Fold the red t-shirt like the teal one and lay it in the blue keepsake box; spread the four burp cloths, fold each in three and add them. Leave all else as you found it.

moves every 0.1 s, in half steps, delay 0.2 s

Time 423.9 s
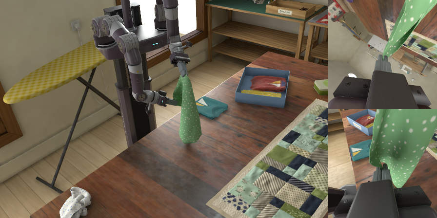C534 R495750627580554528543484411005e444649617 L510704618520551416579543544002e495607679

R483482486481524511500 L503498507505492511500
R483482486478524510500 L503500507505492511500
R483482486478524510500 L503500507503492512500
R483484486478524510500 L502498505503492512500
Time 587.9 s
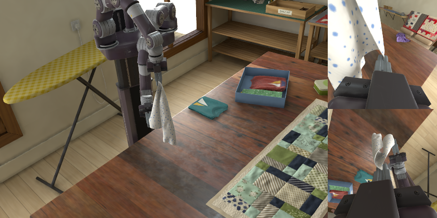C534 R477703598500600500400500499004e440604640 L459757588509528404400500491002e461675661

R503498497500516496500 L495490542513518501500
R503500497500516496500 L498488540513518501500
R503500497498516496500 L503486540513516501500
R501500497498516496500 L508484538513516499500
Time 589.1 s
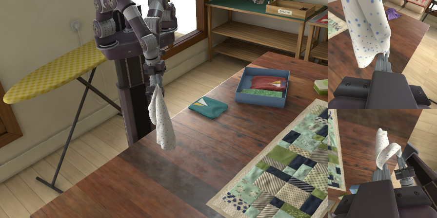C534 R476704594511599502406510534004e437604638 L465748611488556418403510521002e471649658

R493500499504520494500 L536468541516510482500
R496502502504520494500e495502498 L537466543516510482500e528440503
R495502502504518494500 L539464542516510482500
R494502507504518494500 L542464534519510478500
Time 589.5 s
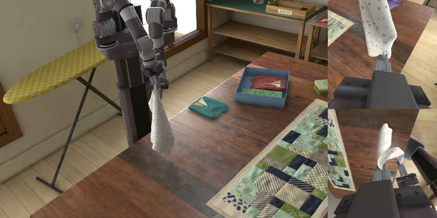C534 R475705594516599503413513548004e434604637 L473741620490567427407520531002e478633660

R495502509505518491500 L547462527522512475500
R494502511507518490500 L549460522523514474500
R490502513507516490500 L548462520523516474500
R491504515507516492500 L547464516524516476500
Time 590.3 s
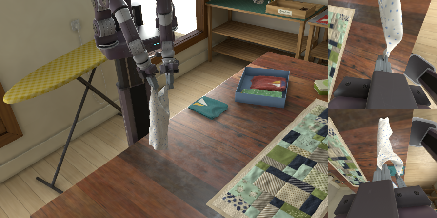C534 R471707597529596506431517570004e429603638 L491726630501588453425532558002e490607668

R489504516507516492500 L539470509523516488500
R491504515507514492500 L536472506522516490500
R491504515506514495500 L535474504523518492500
R492504517507512497500 L536474502522518495500e519488513
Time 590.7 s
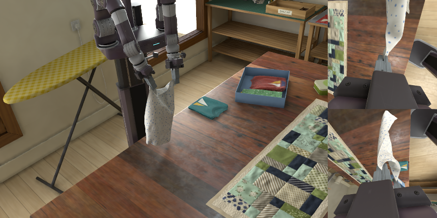C534 R469708600535593507441517579004e427603638 L499720631504595468436527572002e494600672

R494504516507512497500e495502504 L536474502523516496500e517494514
R495504518507512497500 L536474502521516497500
R497502519507512497500 L535476500519516498500
R498504521507510497500 L531480497518516501500
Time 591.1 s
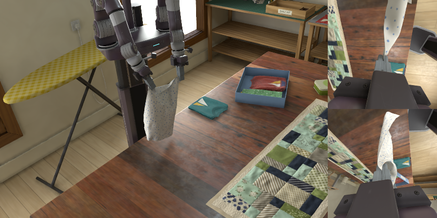C534 R468709603538592508449514585004e425603639 L506715631503598482446516583002e498598675

R497504519507510497500 L529480496519514503500
R497504519507512497500 L528482494519514503500
R497502519507512497500 L526484495516514502500
R498502514 L516490497
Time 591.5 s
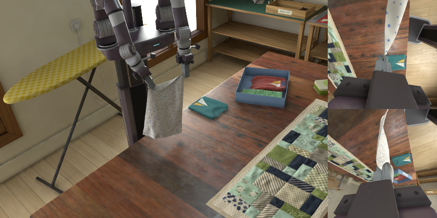C534 R468711607541591510456510589004e424603640 L513711630500600496455504589002e502598673

L504496500504502500500
L499498503
L499498503500500500500
hold
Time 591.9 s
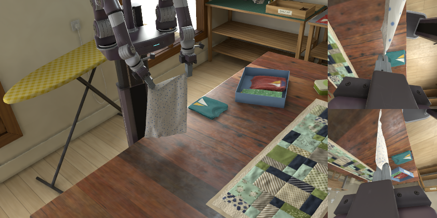C534 R467711608542590510459509591004e424603640 L515710630500600501459499591002e503599672

hold
hold
hold
hold
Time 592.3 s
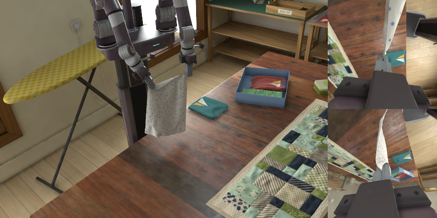C534 R468711608542590511459509591004e424603640 L515710630500600500459500591002e503599672

hold
hold
hold
hold
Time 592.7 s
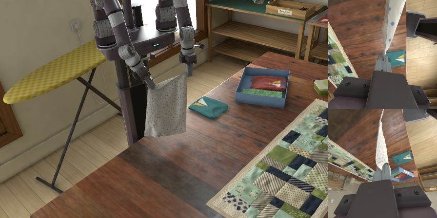C534 R467711608542590511459509591004e424603640 L515710630500600500459500591002e503599672

hold
hold
hold
hold
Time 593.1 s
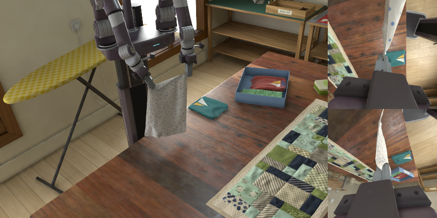C534 R468711608542590511459509591004e424603640 L515710630500600500459500591002e503599672

hold
hold
R499500503504500494500 L499502503499500498500
R496502502505500487500 L502504504501500497500
R496504500508500483500 L502506504503500497500
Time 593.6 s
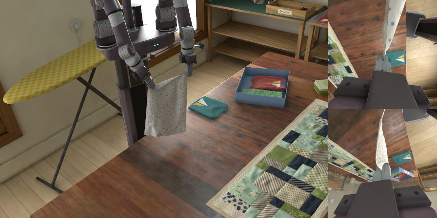C534 R468711608542590511459509591004e424604640 L515710630500600500459500591002e503599672

R496502500508498483500 L502506504503502497500
R496502500508498483500 L502506504500502496500
R496502500508498483500 L504504505500500496500
R495502502508498483500 L504504505
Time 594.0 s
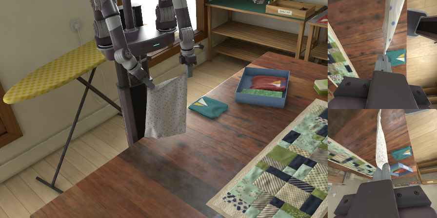C534 R467712608552584516459508591004e421607636 L516711630502600502459499591002e502600671

R495502502508498483500 L502504504501500497500
R496502500509500485500 L502506504503500497500
R496502500507500486500 L503506503503500497500
L503502503501500497500
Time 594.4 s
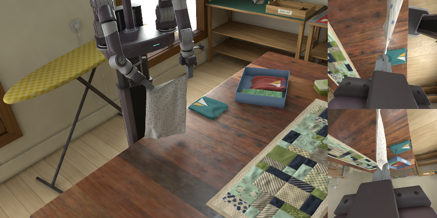C534 R466713608562576522459507591004e418612632 L516712630505600502459500591002e502601670

R499500503501500497500
hold
hold
hold
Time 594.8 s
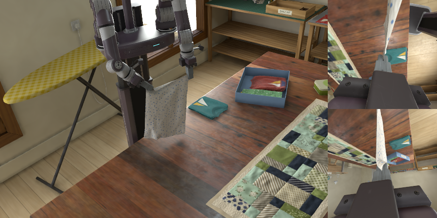C534 R466713607565572524459507591004e417613631 L517713630506600503459500591002e502601670

hold
R498498501
hold
hold
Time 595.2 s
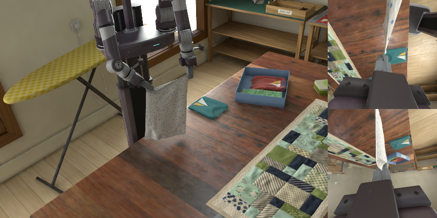C534 R466713608565572524459507591004e417613631 L517713630506600503459500591002e502601670

hold
hold
R501508493 L505510496
R505518482 L509520485
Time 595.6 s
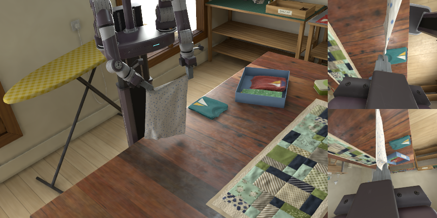C534 R466713607565572524459507591004e417613631 L517713630506600503459500591002e502601670

R509524476 L513526479
R508524474 L514526478
R508524474498500501500 L514524478
R508522474 L514522478
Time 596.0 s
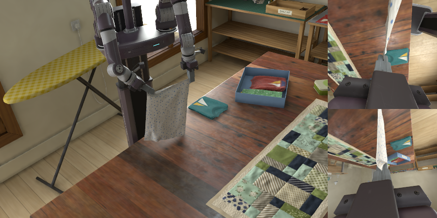C534 R467718603565572524459506591004e419619627 L519718626506600503459499591002e504607665

R510522474497500503500 L514522476
R510522474 L515522476
R511522471 L516522473
R511522471497502503500 L516522473
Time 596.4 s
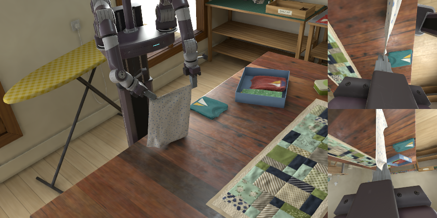C534 R470723597564572524459506591004e420624622 L522723620506600503459499591002e506613661

R511524471 L515524474
R511524471 L516524473
R512524468496500502500 L516524471
R512524468497500503500 L516524471
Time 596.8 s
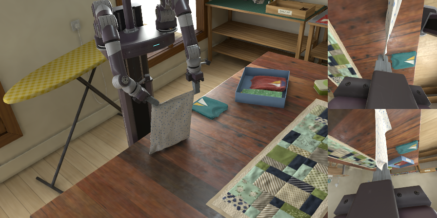C534 R472728592564573524459506591004e422629620 L524728615506600503459499591002e507619658

R512526468 L516526471
R512526468 L516526471
R512526468 L517526468
R513526466 L517528470
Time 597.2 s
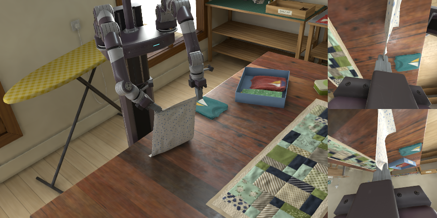C534 R476734584563574523459506591004e425639615 L528735607506600503459499591002e509629653

R513528466496502502500 L517528468
R514526467e513534475 L517526470
R509516481 L512516484
R502506495499500503500
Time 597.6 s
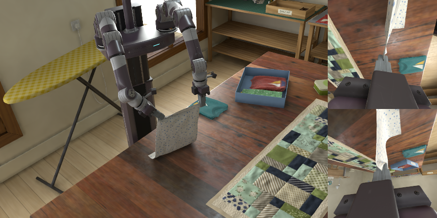C534 R479740577563575523459507591004e426648611 L531741600506600504459499591002e511641650

hold
hold
L502496504
hold
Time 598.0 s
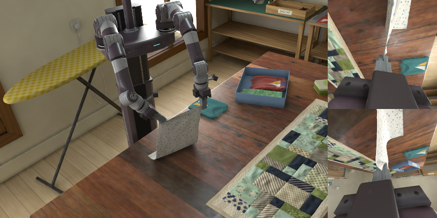C534 R479741576562575522459507591004e427649610 L531742599506600503459500591002e511642650

hold
hold
hold
hold
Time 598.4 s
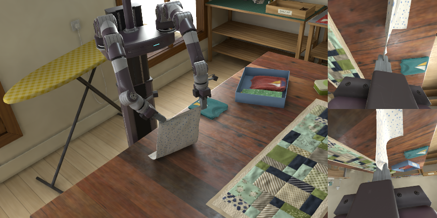C534 R480741576562575522459507591004e427649610 L531742599506600503459500591002e511642650

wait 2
R496496502
hold
Re499502498 L502496504e499508503
Re500502500 Le500510504
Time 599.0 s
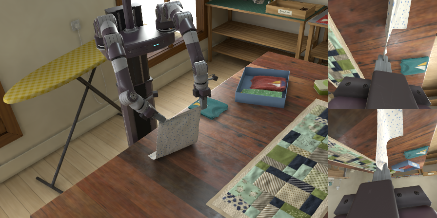C534 R479741576562575522459507591004e427648610 L531742599506600503459500591002e511642650

Re500502500 L503494503e500510504
Le500510504
L502496504
hold
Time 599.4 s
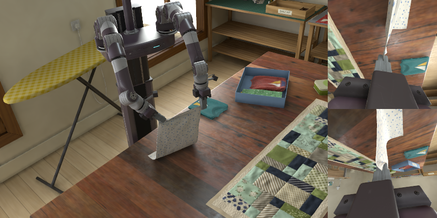C534 R479741576562575522459507591004e427649610 L531741599506600503459500591002e511643651

R498494501
hold
hold
hold
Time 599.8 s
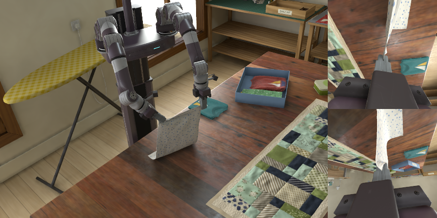C534 R479741576562575522459507591004e427649610 L531741599506600503459500591002e511644651

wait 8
R504508494496500506500 L505508496
R509518485493502514500 L510518487
R509524481492502517500 L512522482
R508524479492502517500 L514522483
R509524481490500517500 L514522483
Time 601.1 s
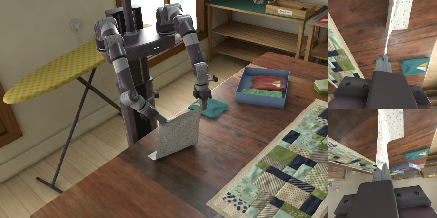C534 R480743574559578521459506591004e429650610 L532743597506600503459500591002e511647650

R507520481489500516500 L512518484
R503512488494502511500 L509510491
L504502500
hold
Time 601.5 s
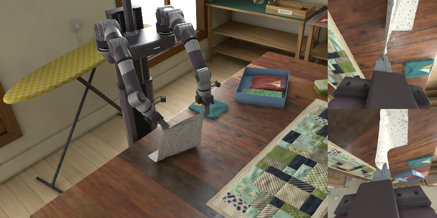C534 R483749569549586516459507591004e433655610 L534749592506600503459499591002e512659649

R496496502498500501500
hold
R497496503
L503498507e503494497
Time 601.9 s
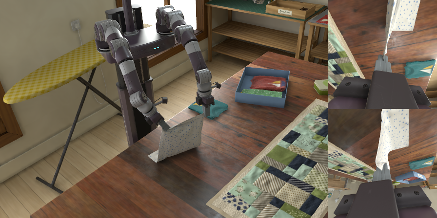C534 R483749569549586515459507591004e433655610 L534749592506600503459500591002e512659649

R496498506 L501498508e503488497 B502500500
R493498508 L500496511 B503500500
R493498508 L499496512 B505500500
R492498510 L499498513 B505500500
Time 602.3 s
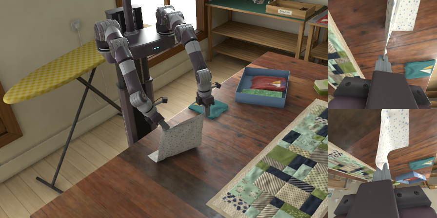C534 R483749569549586515459507591004e433654610 L534749593506600503459500591002e513657648

R491498515 L498498516 B507500500
R490496517 L496496520 B508499500
R488496518 L495494522 B509499500
R488498518 L495496522 B509500500
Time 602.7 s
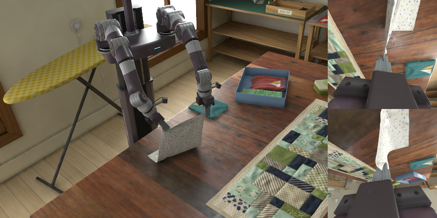C534 R483749569549586515459507591004e434652608 L535749592506600503459500591002e513653645

R487498521 L493496523 B511500500
R488498523 L494496525 B512499500
R487498525 L493496527 B513499500
R485498526 L491498528e499480507 B513500500
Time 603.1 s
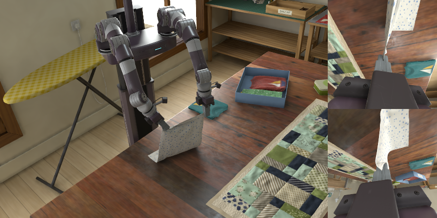C534 R483749569549586515459507591004e435649605 L535749592506600503459500591002e515648642

R484498527 L490496531e497482508 B514500500
R484496529 L491496533e497482508 B515499500
R483496532 L491496533e497482508 B515499500
R483498532 L489498534e495482509 B516499500
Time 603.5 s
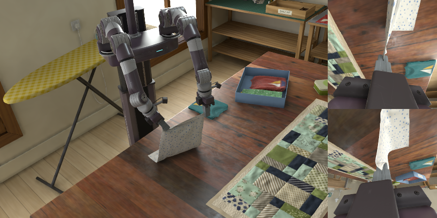C534 R483749569549586515460507591004e437645601 L535749593506600503459500591002e516643638

R482500532 L487498534 B517500500
R482498532 L487496534 B517499500
R482498534 L488496536 B517499500
R482498534 L488496536 B517499500
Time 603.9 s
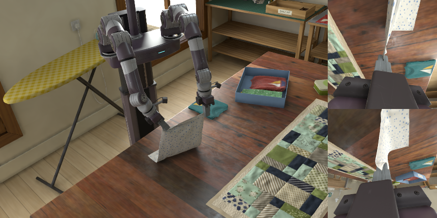C534 R483749569549586515459507591004e439641597 L534749593506600503459500591002e518639633

R481498535 L486496537 B518500500
R481498535 L487498539 B518500500
R482498534 L488498536 B518499500
R482498534 L488498536 B517499500
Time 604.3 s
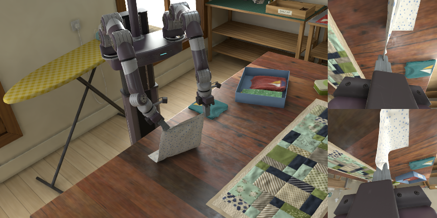C534 R483749569549586515459507591004e441638593 L534749593506600503459500591002e520634628

R482498534 L488496536 B517499500
R482498532 L488496536 B517499500
R482498534 L489496534 B517499500
R483498532 L489498534 B516500500
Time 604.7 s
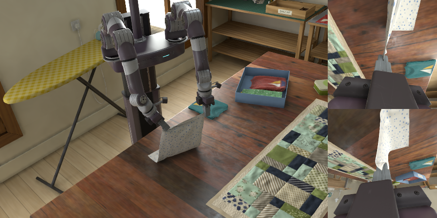C534 R483749569549586515459507591004e443636588 L535749593506600503459500591002e522631623

R483498532 L489498534 B516500500
R485498531 L490498535 B516499500
R484498529 L490496531 B515499500
R484500527 L489498529 B514499500
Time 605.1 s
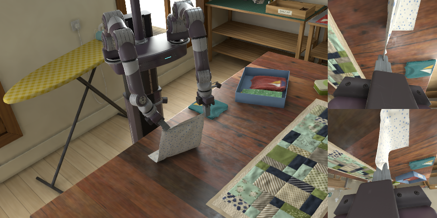C534 R483749569549586515459507591004e444634585 L535749593506600503459500591002e523629619

R483498525 L489498529 B513500500
R485498526 L491498528 B512500500
R488498523 L492496526 B511500500
R490498522 L493496523 B511499500
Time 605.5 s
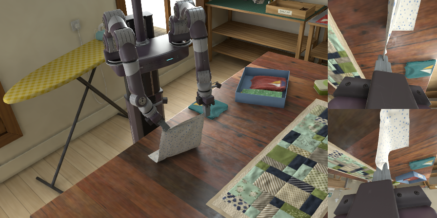C534 R483749569549586515459507591004e445633582 L535749592506600503459500591002e524627616

R488498518 L494498520 B510499500
R488500518 L495498518 B508500500
R489498516 L495498518 B507500500
R493498514 L497498517 B506500500
